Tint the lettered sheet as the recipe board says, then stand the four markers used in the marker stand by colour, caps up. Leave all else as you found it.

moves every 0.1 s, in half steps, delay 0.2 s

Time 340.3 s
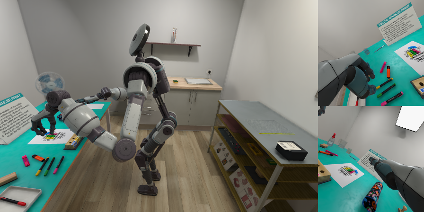C525 R331667579460589479417454467036t574628592i538678619m506689626e451664679 L340637440500600500599500514020t522462653i534422655m509421654e457643412

hold
hold
hold
R500508494 L501508497
R499516485500498500500 L503520497
R501526477500496500500 L504540494
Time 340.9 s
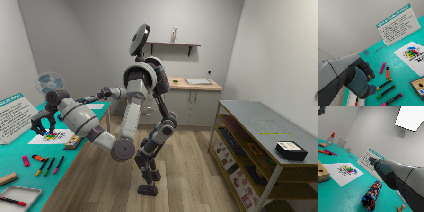C525 R331667579459589479417454467036t574628592i538678619m506689626e451664679 L340637440500600500599500514020t522462653i534422655m509421654e457643412

R499530473500494500500 L505558490
R500530475 L508578487500498500500
R500520481498498501500 L510590484
R501512489498498501500 L511598484500498500500
L511598484
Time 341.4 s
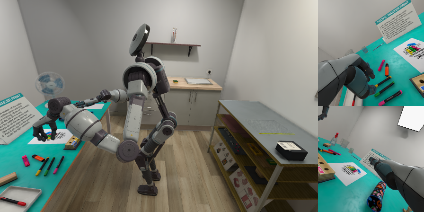C525 R331674573460589478418455464036t574628592i538678619m506689626e452667675 L342651438500600500599500515020t522462653i534422655m509421654e466651418

R500500500 L513598483500498500500
L513594483
L513582481
L511566484498498501500
L509546489
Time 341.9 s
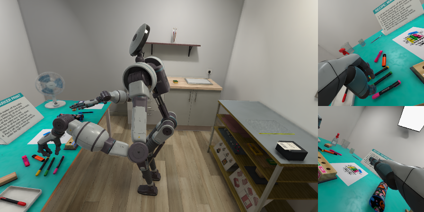C525 R331675572460589477419454464036t574628592i538678619m506689626e452667675 L345678433500600500599500516020t522462653i534422655m509421654e478658425

L504528494
hold
hold
hold
L500500500
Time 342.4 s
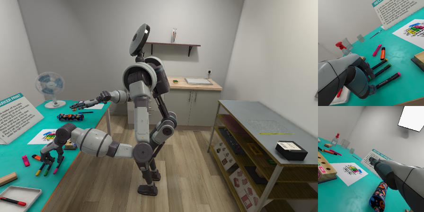C525 R331675572460589477419454464036t574628592i538678619m506689626e452667675 L346685431500600500599500517020t522462653i534422655m509421654e481659427

hold
L501500497
hold
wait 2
L497508511
L496516525
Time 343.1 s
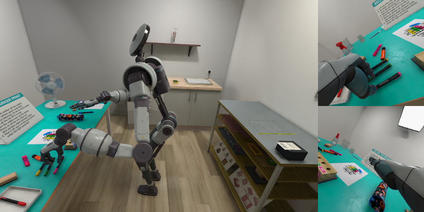C525 R331675572460589477419454464036t574628592i538678619m506689626e452667675 L346685431500600500599500517020t522462653i534422655m509421654e481659427

L492528540500498500500
L491538549
L492540545
L496536531
L498530513
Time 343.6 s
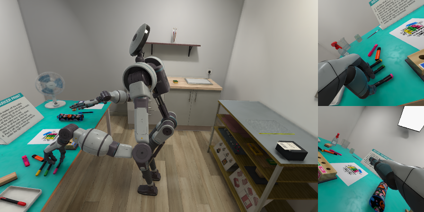C525 R331675572460589477419454464036t574628592i538678619m506689626e452667675 L345692441500600500598500518020t522462653i534422655m509421654e480664432

L499524504
L500516500
L500510500
hold
Lt499500500
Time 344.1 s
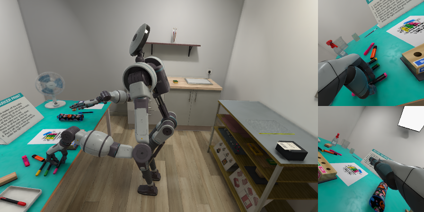C525 R332675572460589477419454464036t574628592i538678619m506689626e452667675 L344697443500600500598500518020t522462653i534422655m509421654e481665434

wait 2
Lt500497500i500503500m500503500
Lt500495500i500505500m500505500
Lm500505500
Lt500494500i500505500m500505500
Lt500494500i500505500m500505500
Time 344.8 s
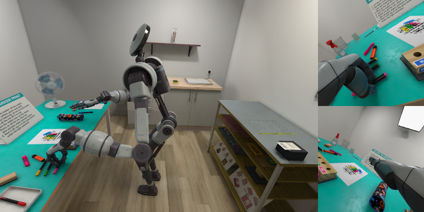C525 R332675572460589477419454464036t574628592i538678619m506689626e452667675 L344697443501600500598500518014t521461654i534426655m509426654e480665434

Lt500493499i500505500m500505500
Lt500497499i500501500m500501500
Lt500493498i499501499m500501499
Lt501489497i499503498m499503498
Lt501487496i499504498
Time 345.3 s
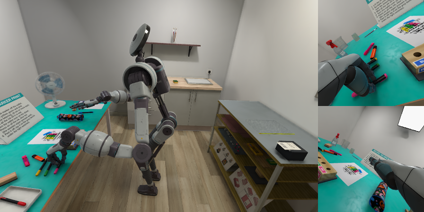C525 R332675572460589477419454464036t574628592i538678619m506689626e452667675 L344697443501600500598499518010t521459654i534430655m509429655e480665434

Lm499504498
L499506498i499505499
Lt501489497m500505498
hold
L500504500
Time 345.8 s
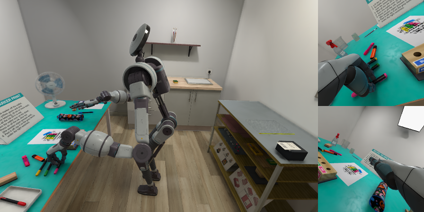C525 R332675572460589477419454464036t574628592i538678619m506689626e452667675 L344697443500600500598500518007t521457653i533430655m509429654e480665434

L500502500
L500498500
L500492500
L500480500
L500466500
L500454506504500501500
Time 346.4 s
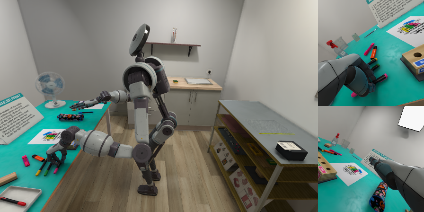C525 R331675572460589477419454464036t574628592i538678619m506689626e452667675 L344695443500600500598500518007t521457653i533430655m509429655e480665434

L499446515509498503500
L498446526516498505500
L498450539525498506500
L497456549532498508500
L497464556535498510500
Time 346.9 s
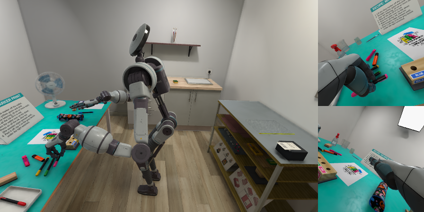C525 R331675572460589477419454464036t574628592i538678619m506689626e452667675 L344682448497599511598501519007t521457653i533430655m509429655e478665434

L499466559537498509500
L499468559539496510500
L497470560539496510500
L497470560537498511500e500536557
L497470560537498509500
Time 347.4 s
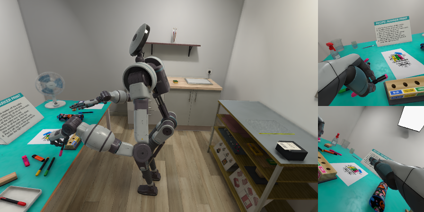C525 R331675572460589477419454464036t574628592i538678619m506689626e452667675 L343672467487588546597503523007t521457653i533430655m509429655e479673444

L497472560537496509500
L497474560537496511500
L499478559537498511500
L497486562537498511500
L497496562537496511500
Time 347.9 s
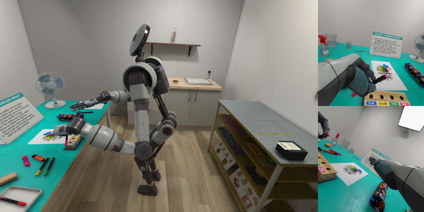C525 R331675572460589477419454464036t574628592i538678619m506689626e452667675 L342664482479569569596503526007t521457653i533430655m509429655e479681460

L497504562539496510500e524522572
L497510562539498510500e536508539
L496514565537498511500e545496508
L497514562537496509500t500490498e546490498
L497512562537496509500e540490495
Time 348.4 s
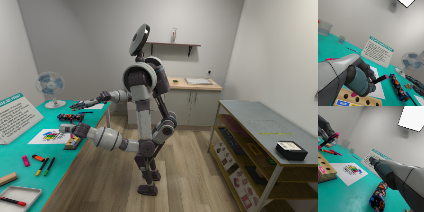C525 R331675572460589477419454464036t574628592i538678619m506689626e452667675 L341663499472540587595503530007t521457653i533430655m509429655e486685472

L498514564537496511500e534494506
R500502500 L497516562535496510500e524502522
L497512556532498508500e516504522
L497510543525498506500e510502511
L498506526516498505500e506498500
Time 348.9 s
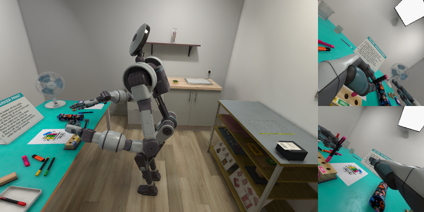C525 R331675572460589477419454464036t574628592i538678619m506689626e452667675 L340665516467508594594500533007t521457654i533430655m509429655e494684475

L500504513e503498497
L500502506503500501500e501500497
L501500502
hold
hold
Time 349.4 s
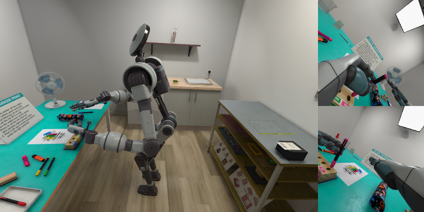C525 R331675572460589477419454464036t574628592i538678619m506689626e452667675 L339665519466500594594500534007t521457654i533430655m509429655e495684475

L501502497
L505504496502500499500
L509506495504500499500e510494492
L509506495504500499500e511490482
L505508496e506490475
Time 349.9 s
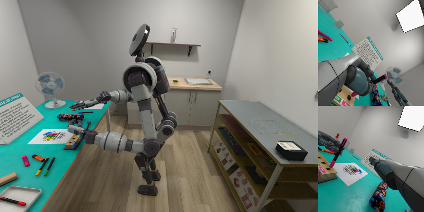C525 R331675572460589477419454464036t574628592i538678619m506689626e452667675 L340666519466499594594499534007t521457654i533430655m509429655e496683474

L501510497502500499500e503492478
L500512500
L500512500
L501516502
L500514500
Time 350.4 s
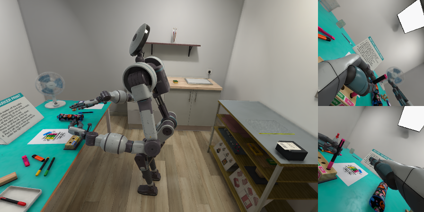C525 R331675572460589477419454464036t574628592i538678619m506689626e452667675 L341669518466498594594498534007t521457654i533430655m509429655e497682471

L500510500
L500506500
L500504500
hold
hold
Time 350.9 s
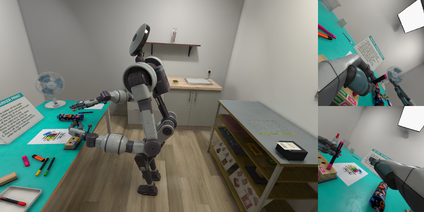C525 R331675572460589477419454464036t574628592i538678619m506689626e452667675 L341671518466498594594498534007t521457654i533430655m509429655e497682472

hold
R499500485 L500504500
R499502466 L500506500
R498502437 L500512500
R496504413e470530428 L500518500
R495504396e465532413 L502522499
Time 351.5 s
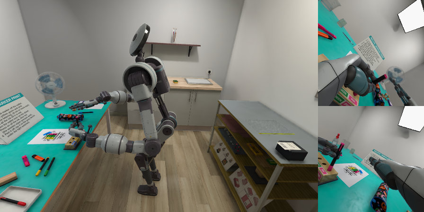C525 R331675567460589477419454464036t573628592i538678619m506689626e450670669 L341672518466498594594498534007t521457654i533430655m509429655e497683473

R495504390e466530404 L499520498
R495502390e471526400 L499514498e498498494
R497504389e474522401 L500510500e499494484
R497504389e476518401
R497506389e478514402
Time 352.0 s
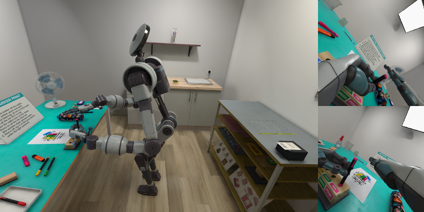C525 R330676540461589477419454464036t573628592i538678619m506689626e441677645 L341676518466498594594498534007t521457654i533430655m509429655e497683474

R496508400e483510411
R497512415e489508423
R498522444e500506449
R499530471e506506475
R499532490 L500500500
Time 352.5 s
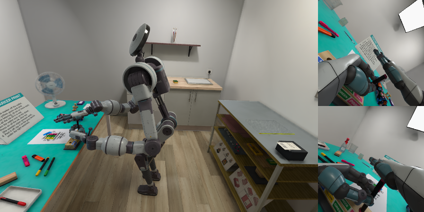C525 R329680513461589477419455464036t573628592i538678619m506689626e437680624 L341677518466498594594498534007t521457654i533430655m509429655e497683473

R502528499
R503524501
R501526502
R499532503
R499538503
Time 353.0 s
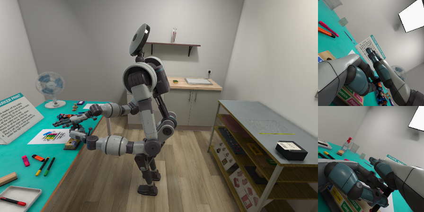C525 R329684512461589477419455463036t573628592i538678619m506689626e439681623 L341677518466498594594498534007t521457654i533430655m509429655e497683473

R498540501
R498540501
R495540504
R494540506
R493538504
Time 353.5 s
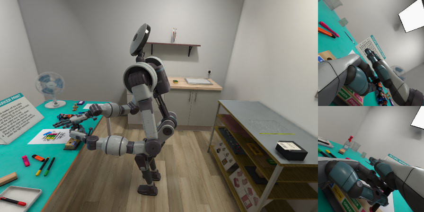C525 R330685512463590479418457462036t573628592i538678619m506689626e437680622 L342677518466498594594498534007t521457654i533430655m509429655e497683473

R492538501
R492538496
R496538495
R499538498
R501538502
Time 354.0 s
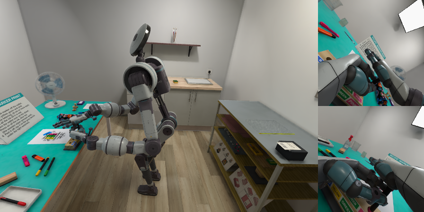C525 R329685512463590479418458462036t573628592i538678619m506689626e437680622 L342677518466498594594498534007t521457654i533430655m509429654e497682473

R497538505
R493538504
R492538503
hold
Lt502490497i499506498
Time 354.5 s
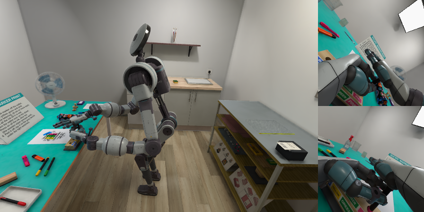C525 R330685512463591479418458462036t573628592i538678619m506689626e437680623 L342677518466498594594498534007t521457654i533430655m509429654e497682473

hold
Lt501493498i499505498m500503499
R496530501 Lt500497499i500501499m500501499
R496522501 Lt499500500i500499500m500499500
R496506499e516508503 Lt500501500
R496488501e508504506 Li500499500m500499500
R497470511 L497500503t500501500i500499500m500499500
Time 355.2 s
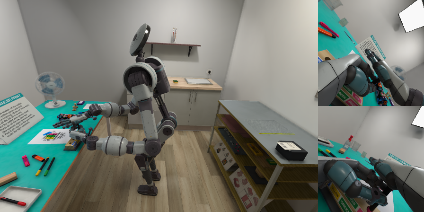C525 R329684512463590478418457462036t573628592i538678619m506689626e437680623 L341677518466498594594498534011t521460654i533428655m509428654e497683473

R502456525 L499500498t500502500i500497500m500497500
R506462549 L506498487t500505499i500493500m500493500
R509476571 L510498478i500494500m500495500
R510490594e519492584 L513498464497500499500t500501499
R510496606e524488599 L513498451
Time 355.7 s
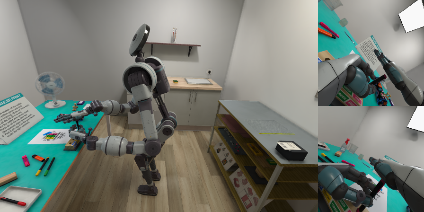C525 R330676521460589477419454464036t573628592i538678619m506689626e438680631 L342676516466498594594498534021t521464653i533422655m509422654e498682472

R512500612e529484602 L512496439491500497500
R513500609e533480599 L508496436484502495500
R511500597e531478589 L501492434475502494500
R509502584e527478575 L495494434470502491500
R507502559 L491494434465502490500
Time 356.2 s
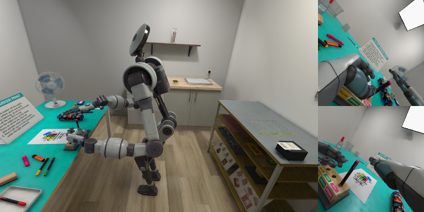C525 R333675549460588476419453464036t573628592i538678619m506689626e446675656 L344676501467510594594499533021t521463653i533421655m509422654e500675458

R504502537 L491494434465502489500
R501502515 L491494434463502489500
R499502504 L489494434463502489500
L489496436463502489500
L489496436463502489500
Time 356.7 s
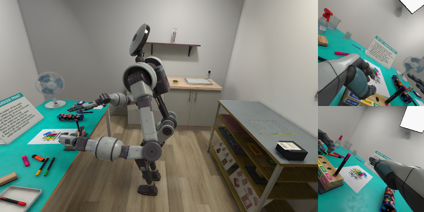C525 R334675558460589476419454464036t573628592i538678619m506689626e449673664 L342675483471542586595501531021t521463653i533421655m509422654e495659431

L490494438463502489500
L490492438463502489500
L490494438463502489500
L489496436463502489500
L488498439463502489500
